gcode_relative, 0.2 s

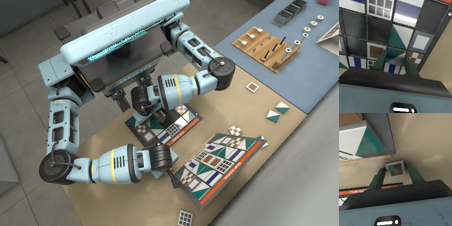R 542 -101 20, 0 0 -100, 20 -98 0, 62. L 325 -43 32, 1 0 -100, 12 -99 0, 47. Base. Camera 664 -106 774, -39 19 -90, 56 83 -7

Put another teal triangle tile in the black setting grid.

T1 G91 G1 X0.1 Y0.3 Z-0.5 A0.0 B0.0 C0.0 S41.0
T2 G91 G1 X0.0 Y-0.2 Z-0.7 A0.0 B0.0 C0.0 S62.0
